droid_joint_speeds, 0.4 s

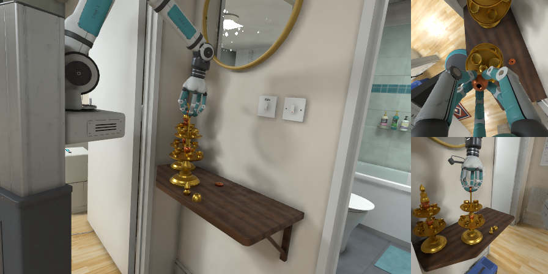R joints 24 11 113 11 60 78, 487 -143 317, 1 17 -99, -29 -94 -17, 25, tips 0 -21 146, 21 -7 146, 12 17 146, -11 15 145, -19 -7 146. Torso joints 732. Base. Camera -397 -694 384, 87 46 -16, 48 -87 9

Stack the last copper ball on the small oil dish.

[0.02, 0.17, 0.09, 0.07, -0.25, -0.09, 0.94, 0.003, 0.000, 0.000, 0.000, 0.000, 0.000, 0.005, -0.004, 0.001, 0.000, 0.000, 0.000, 0.000, 0.000, 0.000, 0.001, 0.000, 0.000, 0.000]
